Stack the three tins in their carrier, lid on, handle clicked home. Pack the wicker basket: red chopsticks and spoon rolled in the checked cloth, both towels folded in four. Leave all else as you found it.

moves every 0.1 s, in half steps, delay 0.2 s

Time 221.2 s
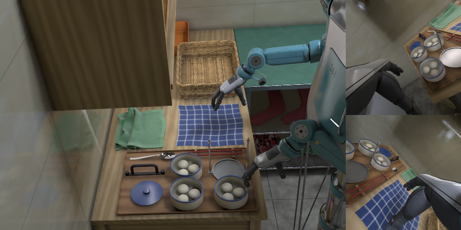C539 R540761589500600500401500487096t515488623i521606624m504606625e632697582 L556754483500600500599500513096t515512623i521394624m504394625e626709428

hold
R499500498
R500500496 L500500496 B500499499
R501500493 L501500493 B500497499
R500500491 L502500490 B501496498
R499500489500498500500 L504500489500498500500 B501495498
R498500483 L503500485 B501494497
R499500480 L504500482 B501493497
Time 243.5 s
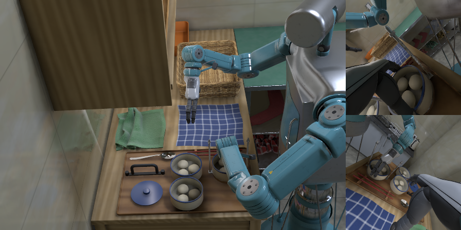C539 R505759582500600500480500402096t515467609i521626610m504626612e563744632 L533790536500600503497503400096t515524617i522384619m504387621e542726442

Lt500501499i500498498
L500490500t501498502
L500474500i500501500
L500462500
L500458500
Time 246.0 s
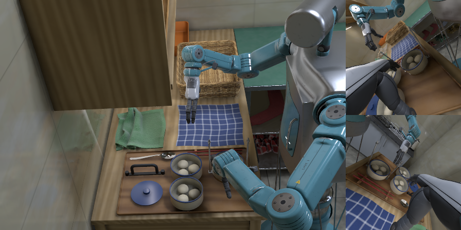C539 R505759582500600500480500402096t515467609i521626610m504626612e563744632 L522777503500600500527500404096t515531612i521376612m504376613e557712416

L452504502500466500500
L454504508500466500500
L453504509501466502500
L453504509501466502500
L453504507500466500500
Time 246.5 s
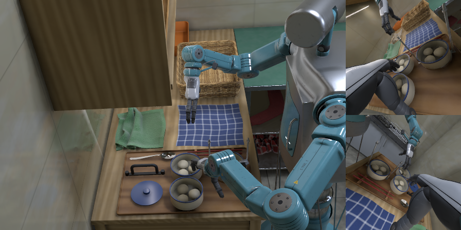C539 R505759582500600500480500402096t515467609i521626610m504626612e563744632 L510777503501600500555500417096t515531612i521376612m504376613e554715420

L453506507498466501500
L454504508498466501500
L454504508500466500500e479510530
L456504507501470502500
L472502505501480502500
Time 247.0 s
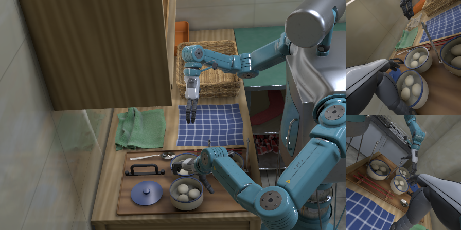C539 R505759582500600500480500402096t515467609i521626610m504626612e563744632 L497778505501600500579499438096t515531612i521376612m504376613e549719427

L491502501
hold
hold
hold
hold
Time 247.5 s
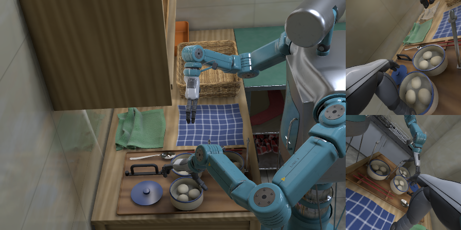C539 R505759582500600500480500402096t515467609i521626610m504626612e563744632 L492779506500600501585500448096t515531612i521376612m504376613e548720429

hold
hold
hold
L500530500
L501556502
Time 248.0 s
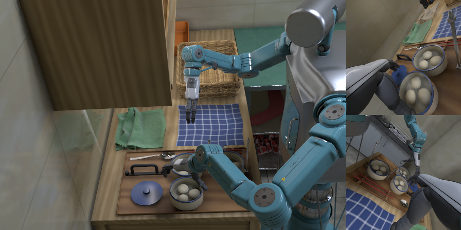C539 R505759582500600500480500402096t515467609i521626610m504626612e563744632 L492779506500600501585500448096t515531612i521376612m504376613e548720429

L501554502
L500536500
L500528500
L500524500
L500516500
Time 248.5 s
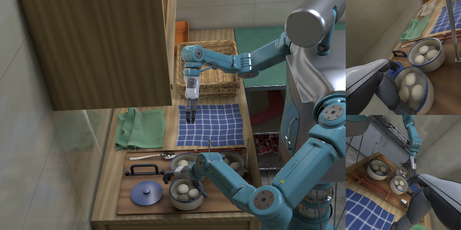C539 R505759582500600500480500402096t515467609i521626610m504626612e563744632 L493789506500600501585500448096t515531612i521376612m504376613e549726431

hold
hold
hold
Lt500495503i500505504m500505504
Lt500490506i500510508m500511508
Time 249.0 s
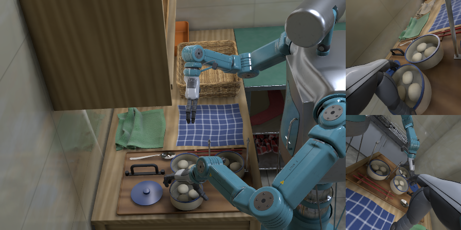C539 R505759582500600500480500402096t515467609i521626610m504626612e563744632 L493792506500600501585500448096t515531612i521376612m504376613e549727432

Lt500489507i500511508m500512508
Lt500496503i500513508m500512507
Lt500506496i500501500m500512505
Lt500500499i500507503m500500499
Lt500496501m500496497
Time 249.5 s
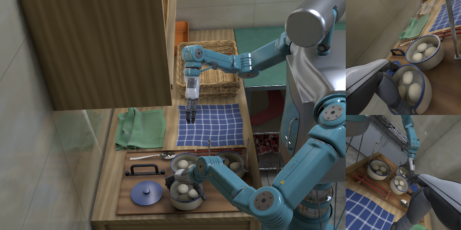C539 R505759582500600500480500402096t515467609i521626610m504626612e563744632 L492791506500600501585501448096t515525616i521384619m504388623e549727432

Lt500489505i500508504m500498499
Li500507503m500503501
Li500509504m500505502
Lt500495502i499511504
Lt500495502i499512504m500503501
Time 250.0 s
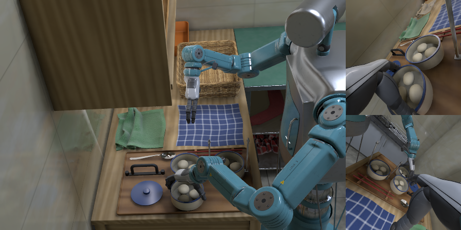C539 R505759582500600500480500402096t515467609i521626610m504626612e563744632 L493792506500600501585501448096t515522617i522386620m504389622e550727431

Lt500494502
Lt500493503i499512504m500503501
Lt499492503m501504501
L500500500
L499494498t499490503i500513505m501505501
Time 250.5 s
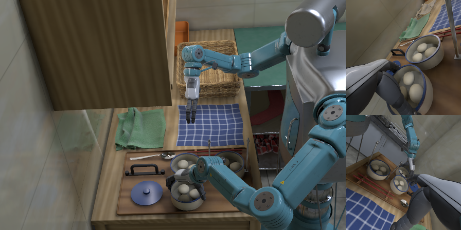C539 R505759582500600500480500402096t515467609i521626610m504626612e563744632 L493792506500600501585501448096t515521618i521387620m504390623e550727431

L499490498t499490503i499514505
L499484498t499490503i499516505m500506501
L503480498499502498500
L508470494498506501500t499489503i499517505m500508501
L514464492498508501500
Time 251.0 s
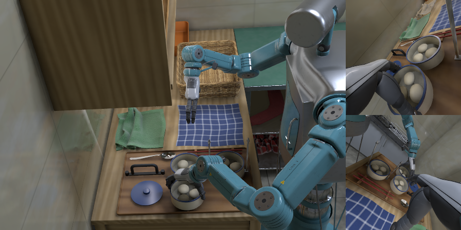C539 R505759582500600500480500402096t515467609i521626610m504626612e563744632 L493789506500600501585500448096t515519619i522388621m504390623e549725430

L517460493500508500500t499487503i499518505m501509501e502472479
L517462493500508500500t499486504
L516464491500508500500t499485504i498519506
L523468494502514499500t499484504i498520506m501510502
L534476495502524499500
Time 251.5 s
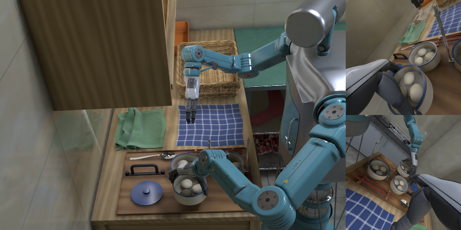C539 R505759582500600500480500402096t515467609i521626610m504626612e563744632 L496780504499600500581500442096t516519619i522388621m504390623e551719425

L544486496499532498500t499482505i498522506m501511502
L546488496500534500500
L546488496500534500500t498480505i499524506
L546488496500536500500
L548488498499536498500t499477505i498524506m501512501
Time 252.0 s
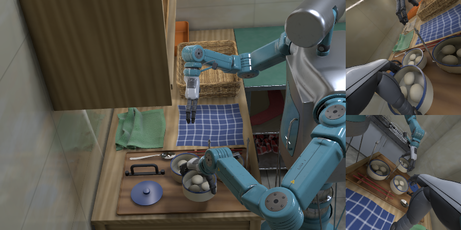C539 R505759582500600500480500402096t515467609i521626610m504626612e563744632 L506775502500600500565501424096t515519619i522388621m504390623e555714419

L546488496499534498500
L546488496500534500500
L546488496502534499500
L543490501502532499500e504484492
L533494511500528500500
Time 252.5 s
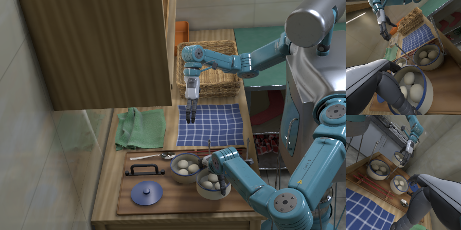C539 R505759582500600500480500402096t515467609i521626610m504626612e563744632 L519772501499600500537500407096t515519619i522388621m504390623e559711415

L526498519500522500500
L524498520502520499500
L526500519502522499500
L524500520502522499500t499478505i498525506
L524500520500520500500
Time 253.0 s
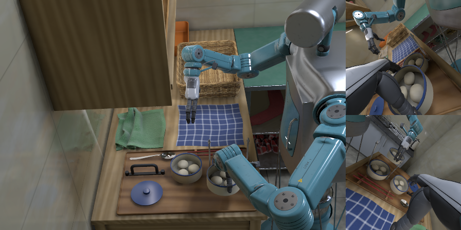C539 R505759582500600500480500402096t515467609i521626610m504626612e563744632 L527771505500600501515501401096t515519619i522388621m504390623e557710416

L524500520500520500500
L519498516502516499500
L509498509502508499500
L501498502500502500500
L500500500
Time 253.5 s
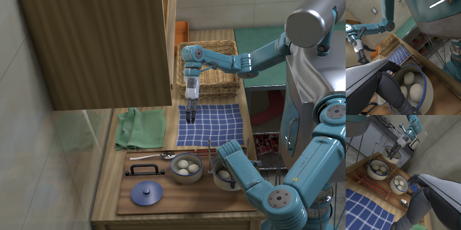C539 R505759582500600500480500402096t515467609i521626610m504626612e563744632 L533771509500600502498502400096t515519619i522388621m504390623e554711418

Lt498479505m502513502
hold
hold
L500500524
L501500549
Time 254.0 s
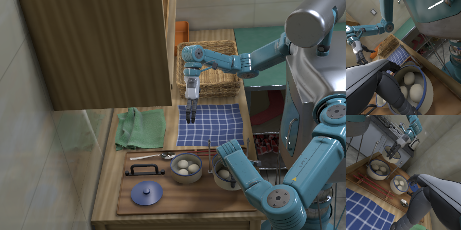C539 R505759582500600500480500402096t515467609i521626610m504626612e563744632 L533771509500600502497502400096t515519619i522389621m504390623e554711419

L500500559
L500500559
L502502558
L502502558
L502502550e473506541
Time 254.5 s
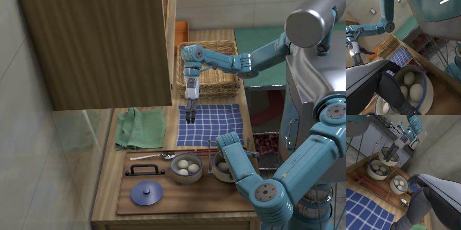C539 R505759582500600500480500402096t515467609i521626610m504626612e563744632 L533772522500600502497502400096t515519619i522389621m504390623e545715429

L500502542
L500504537
L502506533
L501506522t499480505i498526506
L500506507
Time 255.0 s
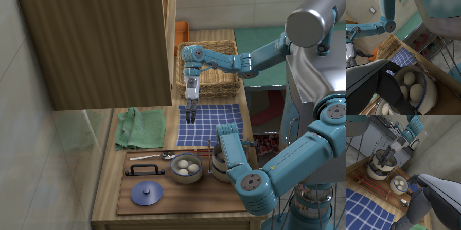C539 R505759582500600500480500402096t515467609i521626610m504626612e563744632 L533773534500600502497502400096t515519619i522389621m504390623e539717440

L500508500503500500500
L499508498
hold
L500500500
hold
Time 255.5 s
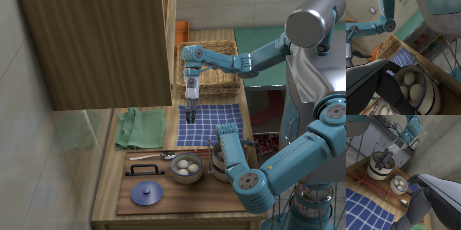C539 R505759581500600500480500402096t515467609i521626610m504626612e563744632 L533775536500600503497503400096t515519619i522389621m504391624e540719440

hold
hold
L500504500
L500508500
L500510500
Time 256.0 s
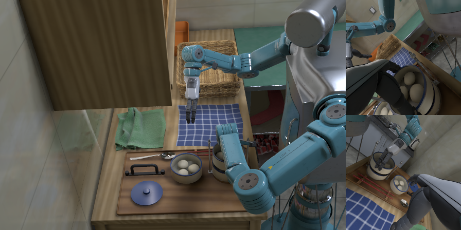C539 R505759582500600500480500402096t515467609i521626610m504626612e563744632 L533775536500600503497503400096t515519619i522389621m504391624e540719440

L500508500
L500508500
L500506500
L500506500t500481505
L500506500
